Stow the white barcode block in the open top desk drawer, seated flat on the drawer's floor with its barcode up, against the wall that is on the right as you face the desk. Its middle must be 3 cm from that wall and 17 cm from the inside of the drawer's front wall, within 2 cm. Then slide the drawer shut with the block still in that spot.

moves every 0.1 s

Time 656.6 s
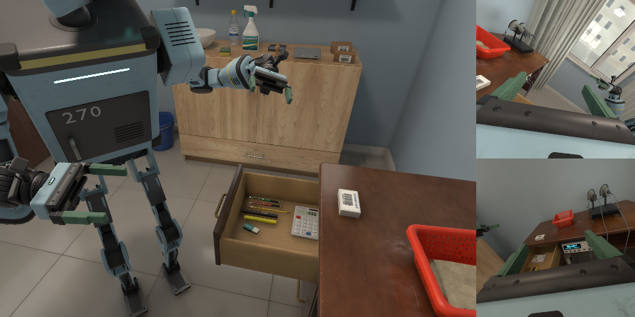C535 R437594359600507500499509400110e342642400 L522587457499507400406466498110e459609546

hold
L501504497501499500500
L504511492503497501500
L507521485506494503500
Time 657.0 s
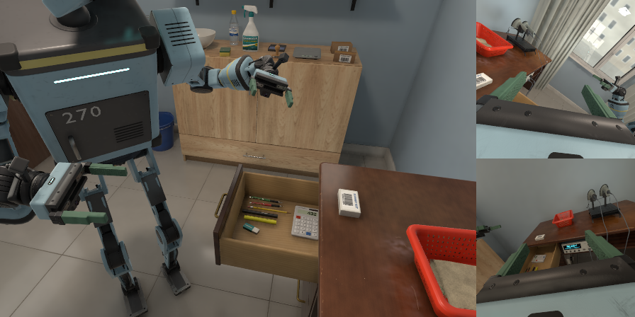C535 R437594359600507500499510400110e342642400 L524590455503510401407465494110e459609546

L511531477509491504500
L513538473511488504500
L515542471512487504500
L515540473511488504500
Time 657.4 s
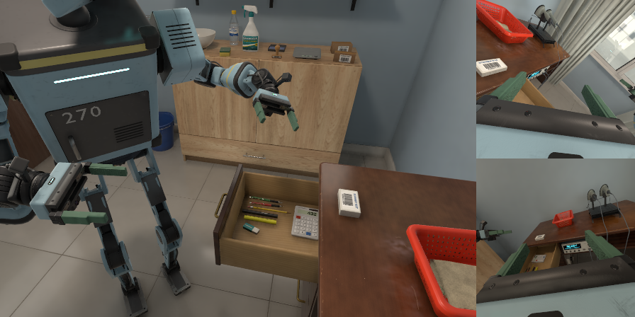C535 R437594359600507500499510400110e342642400 L530607443518527405412462472110e465603549

L515533478510489504500
L515529481510490504500e540469503
L515526482510491503500e540476497
L517523484509491503500e529499488
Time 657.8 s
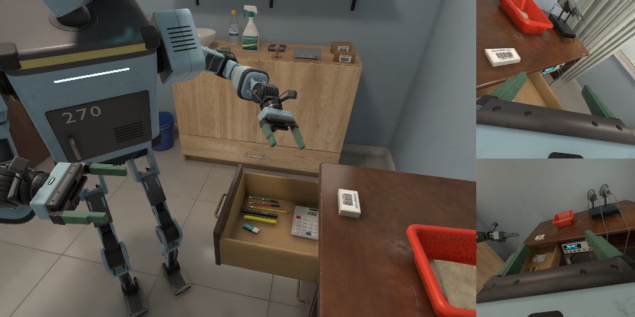C535 R437595359600507500499510400110e341642400 L536620434529541414419463455110e481593549

L520520487509490503500e519518481
L523519488511488504500
L526519489512487505500
L529518490513487505500
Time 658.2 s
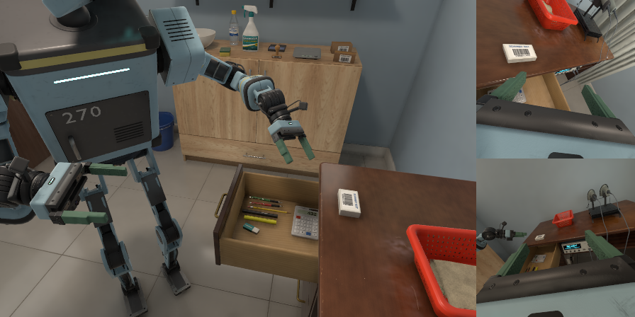C535 R437594359600507500499510400110e342642400 L547629429540557428431467436110e490602539

L530516490513487504500
L531515491513487504500
L530516492512487505500
L530516492512487505500
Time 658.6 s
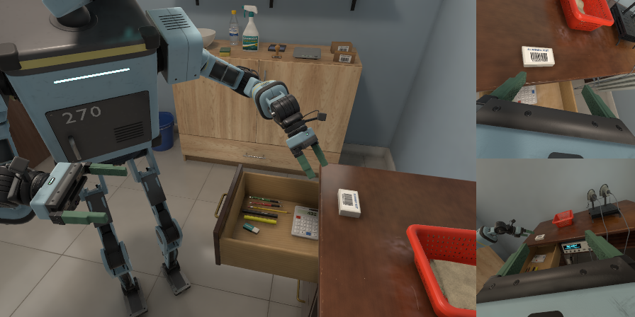C535 R437594359600507500499510400110e342642400 L559635425547570446445475420110e504603525

L529517492513487504500
L528517492513487504500
L527517492512487504500
L525517492511487504500
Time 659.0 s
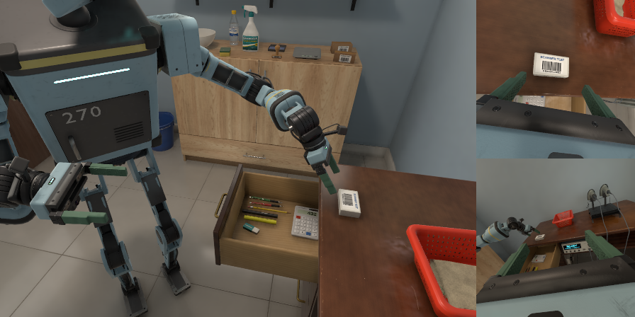C535 R437594359600507500499510400110e342642400 L573644421550582474467491406110e514604508

L522517491510489504500
L516513493508492503500
L509508496505495502500
L504503498
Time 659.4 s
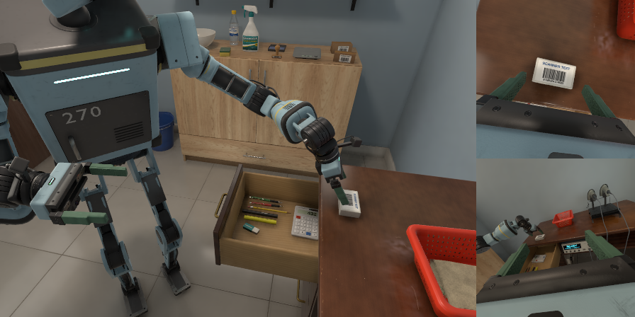C535 R437594359600507500499510400110e342642400 L579649418548587488477500403110e516607493

hold
L500499500500500500500
L500500500
L501502500
L503509500
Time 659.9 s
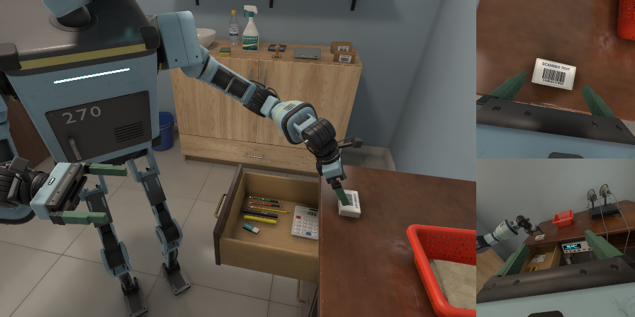C535 R437594359600507500499510400110e342642400 L579650418548587488477500403110e516607493

L505515500
L506517499
L507517499
L508516499
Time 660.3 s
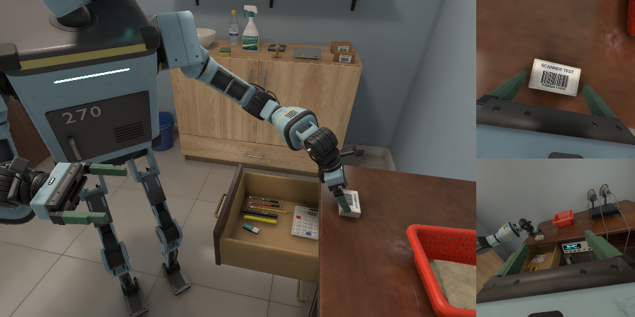C535 R437594359600507500499510400110e342642400 L582657418548587489477500403110e515609491

L509515498
L508513498500499499500
L506511498
L503507499
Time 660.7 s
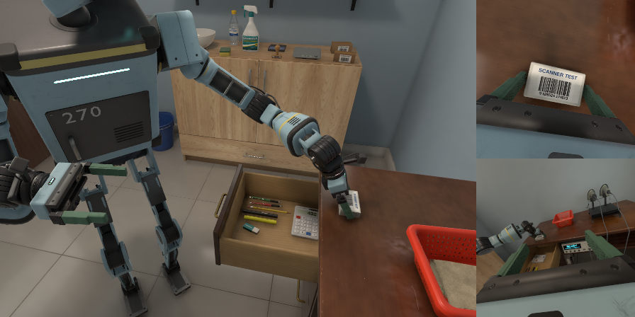C535 R437594359600507500499510400110e342642400 L585663417549587489478500402110e515611487

L501502500
hold
hold
L500500500500500500480
hold
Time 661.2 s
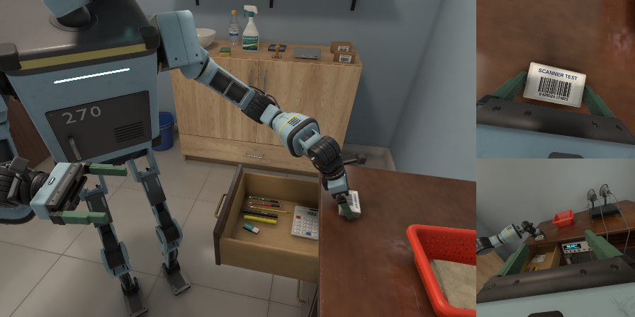C535 R437594359600507500499510400110e342642400 L585663417549586489478500402101e515611487

hold
hold
L500499500500501500500
L498495500500503500500
L496489500500506500500
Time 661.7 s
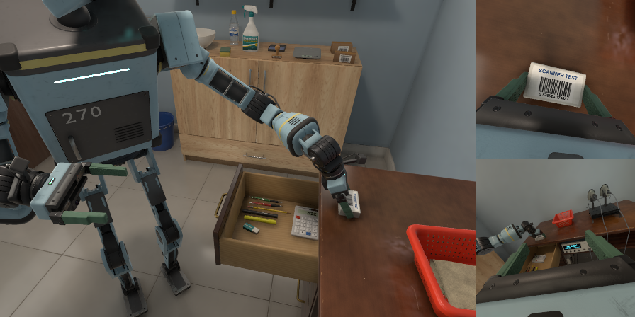C535 R437594359600507500499510400110e342642400 L585662417549586488476500403100e515611488

L493483500500511500500
L488480499500515500500
L483481497500516500500
L478486495500517501500
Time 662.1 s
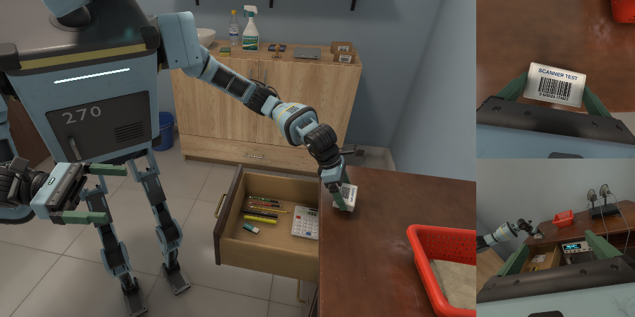C535 R437594359600507500499509400110e342642400 L580654416546586478457500410100e517606496

L474492493500518501500
L471497491500518500500
L468500491500518500500
L467500491500518500500
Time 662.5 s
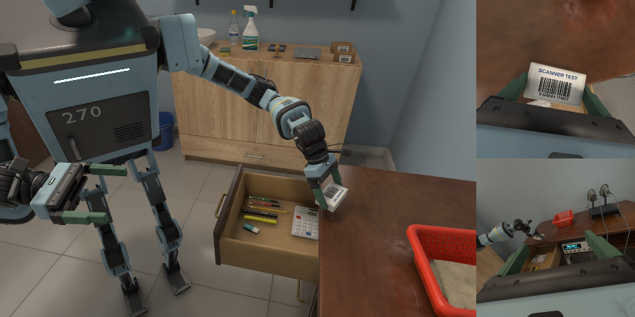C535 R437594359600507500499510400110e342642400 L567652413538586467434500425100e517603502

L467500491500518500500
L468501491500518501500
L468501491500518501500
L468502491500518500500
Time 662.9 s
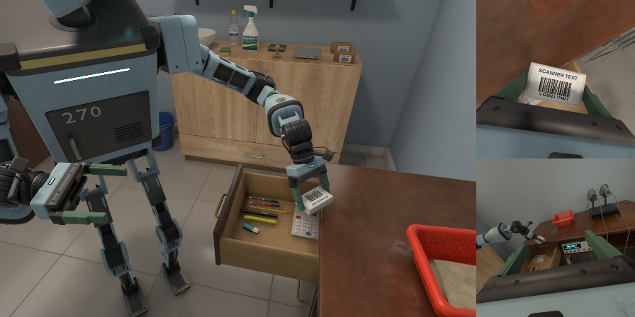C535 R437594359600507500499510400110e342642400 L553653409527587458416500446100e516601506

L470504492500517500500
L472507492500517500500
L475510493500518500500
L478513494500518501500
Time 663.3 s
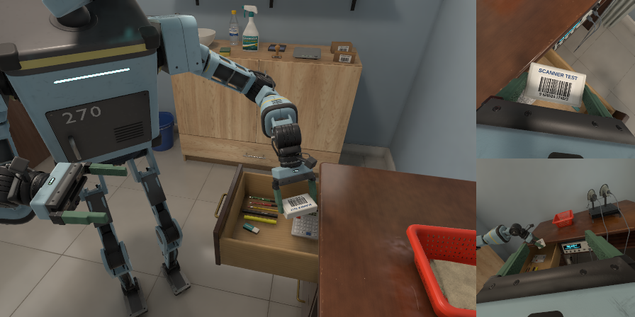C535 R437594359600507500499510400110e342642400 L541655406517587453405501467100e516601507

L482517495500518501500
L485521495500518500500
L488524496500517500500
L490526496500517500500
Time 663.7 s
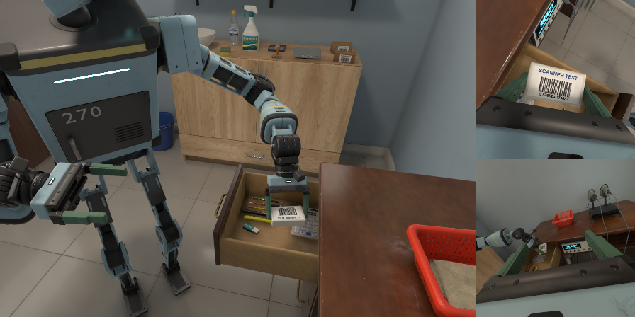C535 R437594359600507500499510400110e342642400 L534663403503587450400500495100e515604505

L492527497500517500500
L494525498500515500500
L496519499500511500500
L497512499500507500500
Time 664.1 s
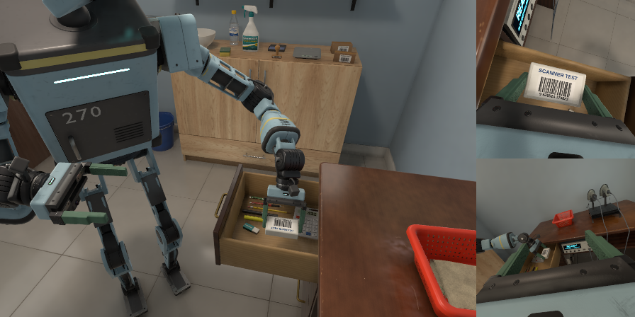C535 R437594359600507500499510400110e342642400 L530676402490587451402500520100e514608500

L499505500
L499501501500501500500
L500500501
L500500500
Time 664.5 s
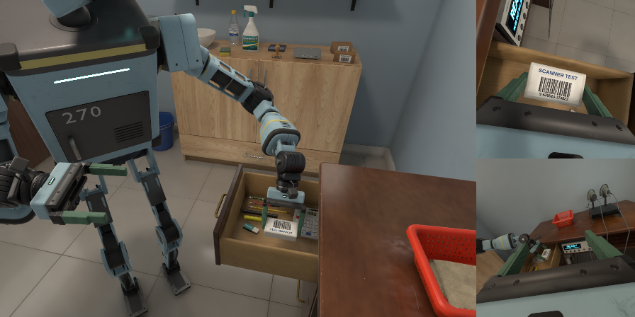C535 R437594359600507500499510400110e342642400 L530677402488587452403500523100e514608500

L500501500
L500507499
L499515499
L498525498
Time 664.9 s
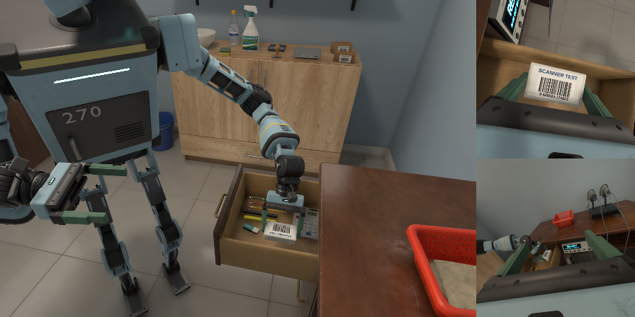C535 R437594359600507500499510400110e342642400 L529682402488587452403500523100e513610499

L498534497
L497539496500499499500
L497538496
L498530497
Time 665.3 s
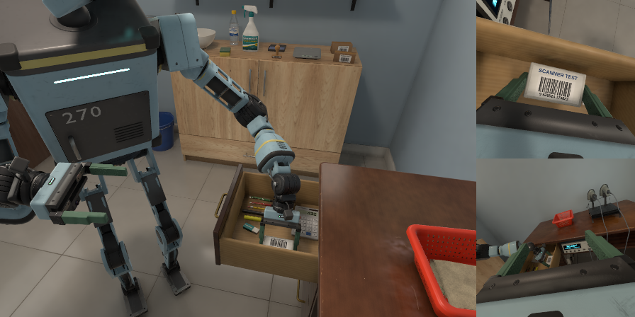C535 R437594359600507500499510400110e342642400 L528699400489587452403500523100e508618492

L499523497
L499518497
L499515496
L499512497
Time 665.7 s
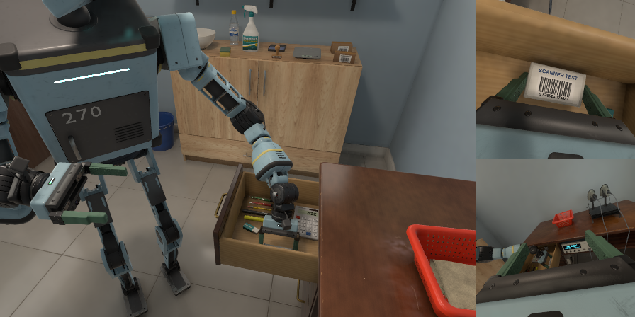C535 R437594359600507500499510400110e342642400 L528706399489587452403500523100e505622487

L499510497
L500506498
hold
hold
hold
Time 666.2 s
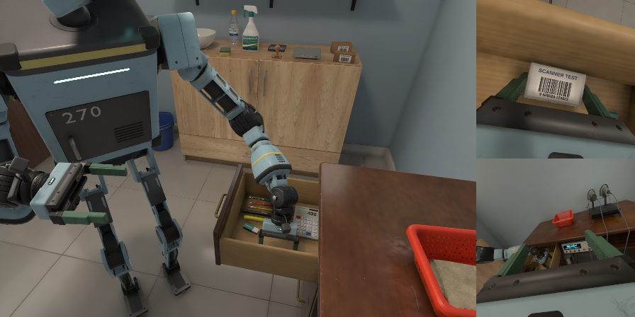C535 R437594359600507500499510400110e342642400 L527709398489587452403500522100e503623485

L499500500
L499500497
L499499495
L499499495
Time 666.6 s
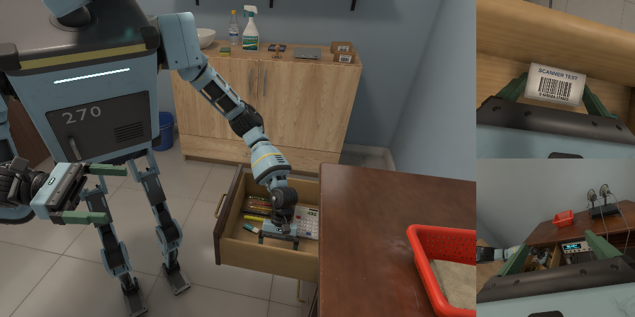C535 R437594359600507500499510400110e342642400 L527709397489587452402500522100e503623484

L500500500500500500500
L500499500
hold
hold
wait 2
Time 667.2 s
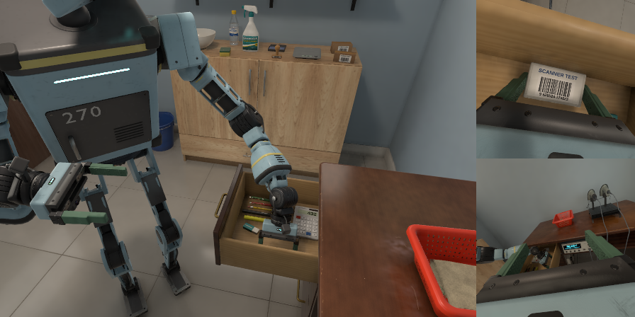C535 R437594359600507500499510400110e342642400 L527709397489587452402500522100e503623484

L500501500499500500500
L500503500
hold
hold
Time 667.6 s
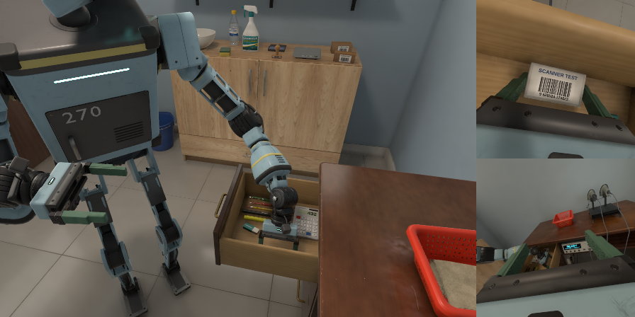C535 R437594359600507500499510400110e342642400 L527709397489586451402500522100e503623484

L500500500500500500500
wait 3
L500500500500500500510
hold
hold
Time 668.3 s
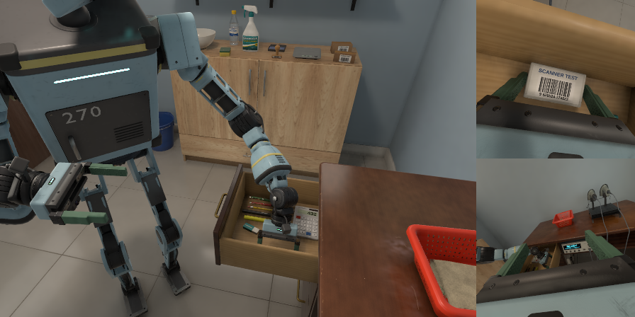C535 R437594359600507500499510400110e342642400 L527709397489586451402500522110e503623484

hold
hold
L500497501
L500492503501500499500
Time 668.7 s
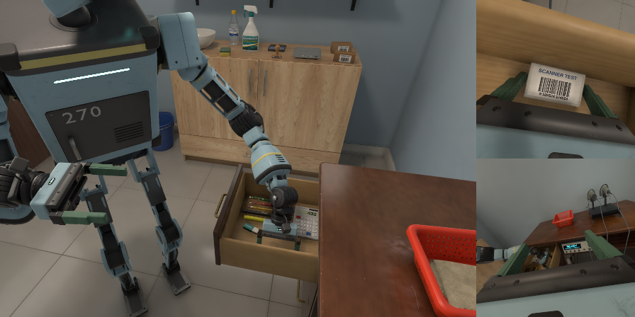C535 R437594359600507500499510400110e342642400 L527708397489586451402500522110e503623484

L501483505
L501475507
L500471508
L499471508
